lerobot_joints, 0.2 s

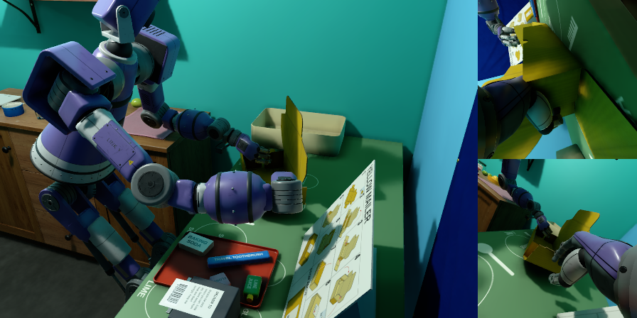R joints 78 22 -34 53 101 -90 -86, 557 -87 868, -6 42 -90, -14 89 43, 26, tips 14 26 125, 24 67 125, 6 68 126, -10 40 66. L joints 6 30 -2 119 17 -22 -64, 474 267 802, 80 43 -42, -47 88 0, 0, tips 17 -38 106, 19 -52 108, 7 -45 62, -10 -43 55. Torso joints 413. Base. Camera 679 -955 1461, -23 85 -47, 97 25 -2
{"right_j1.pos": 78.3, "right_j2.pos": 22.1, "right_j3.pos": -34.0, "right_j4.pos": 53.1, "right_j5.pos": 101.3, "right_j6.pos": -89.6, "right_j7.pos": -86.4, "right_grip.pos": 27, "right_thumb_x.pos": 14.5, "right_thumb_y.pos": 26.1, "right_thumb_z.pos": 124.5, "right_index_x.pos": 23.9, "right_index_y.pos": 67.4, "right_index_z.pos": 125.5, "right_middle_x.pos": 5.9, "right_middle_y.pos": 67.6, "right_middle_z.pos": 125.7, "right_ring_x.pos": -9.9, "right_ring_y.pos": 40.1, "right_ring_z.pos": 66.3, "left_j1.pos": 5.6, "left_j2.pos": 29.6, "left_j3.pos": -2.3, "left_j4.pos": 118.7, "left_j5.pos": 16.8, "left_j6.pos": -22.4, "left_j7.pos": -63.9, "left_grip.pos": 0, "left_thumb_x.pos": 16.7, "left_thumb_y.pos": -37.9, "left_thumb_z.pos": 106.4, "left_index_x.pos": 19.1, "left_index_y.pos": -51.8, "left_index_z.pos": 108.1, "left_middle_x.pos": 6.7, "left_middle_y.pos": -44.8, "left_middle_z.pos": 62.4, "left_ring_x.pos": -10.1, "left_ring_y.pos": -42.8, "left_ring_z.pos": 55.5, "t1.pos": 412.7, "forward.pos": 0.0, "left.pos": 0.0, "turn_left.pos": 0.0}

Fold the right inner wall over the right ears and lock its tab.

{"right_j1.pos": 78.1, "right_j2.pos": 21.6, "right_j3.pos": -34.3, "right_j4.pos": 52.8, "right_j5.pos": 100.8, "right_j6.pos": -89.0, "right_j7.pos": -86.5, "right_grip.pos": 28, "right_thumb_x.pos": 14.6, "right_thumb_y.pos": 25.9, "right_thumb_z.pos": 124.6, "right_index_x.pos": 24.0, "right_index_y.pos": 67.6, "right_index_z.pos": 125.5, "right_middle_x.pos": 5.8, "right_middle_y.pos": 67.8, "right_middle_z.pos": 125.7, "right_ring_x.pos": -9.9, "right_ring_y.pos": 40.2, "right_ring_z.pos": 66.4, "left_j1.pos": 5.5, "left_j2.pos": 28.6, "left_j3.pos": -2.8, "left_j4.pos": 115.3, "left_j5.pos": 15.4, "left_j6.pos": -17.9, "left_j7.pos": -65.3, "left_grip.pos": 0, "left_thumb_x.pos": 20.3, "left_thumb_y.pos": -55.0, "left_thumb_z.pos": 95.9, "left_index_x.pos": 23.4, "left_index_y.pos": -34.7, "left_index_z.pos": 96.6, "left_middle_x.pos": 6.7, "left_middle_y.pos": -44.8, "left_middle_z.pos": 62.4, "left_ring_x.pos": -10.1, "left_ring_y.pos": -42.6, "left_ring_z.pos": 55.9, "t1.pos": 412.2, "forward.pos": 0.0, "left.pos": 0.1, "turn_left.pos": 0.0}
